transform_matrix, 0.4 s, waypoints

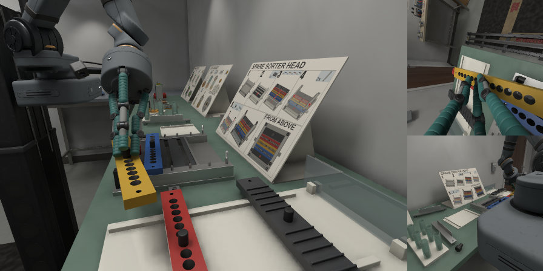R 317 -520 122, -4 -72 -70, -84 40 -36, 17. Base. Camera 370 -892 248, 22 93 -30, 97 -23 -2
matrix: -0.534 -0.845 -0.040 0.317 -0.573 0.396 -0.718 -0.520 0.622 -0.360 -0.695 0.122; gripper: 0.017
base: 0.000 0.000 0.000

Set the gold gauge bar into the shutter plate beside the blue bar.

matrix: -0.614 -0.776 -0.148 0.375 -0.487 0.519 -0.702 -0.384 0.621 -0.359 -0.697 0.122; gripper: 0.009
